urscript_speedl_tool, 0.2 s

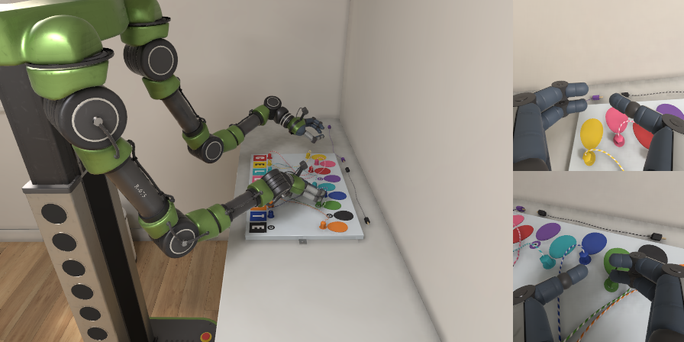R 200 706 1084, 83 48 28, 36 -6 -93, 25, tips 0 -21 130, 12 21 131, -12 20 131. L 256 621 1383, 94 34 7, -2 25 -97, 25, tips 0 22 130, 12 -20 130, -12 -21 130. Base. Camera 1629, -1 50 87, 100 3 0

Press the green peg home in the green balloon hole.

speedl(in_tool([-0.048, -0.001, 0.028, 0.01, -0.01, -0.02]), a=5) # right
rq_move(203) # right
set_thumb([0.000, 0.000, 0.000]) # right
set_index([0.000, 0.000, 0.000]) # right
set_middle([0.000, 0.000, 0.000]) # right
speedl(in_tool([-0.002, -0.001, 0.002, 0.00, 0.00, 0.00]), a=5) # left
rq_move(203) # left
set_thumb([0.000, 0.000, 0.000]) # left
set_index([0.000, 0.000, 0.000]) # left
set_middle([0.000, 0.000, 0.000]) # left
set_base([0.000, 0.000, 0.00])
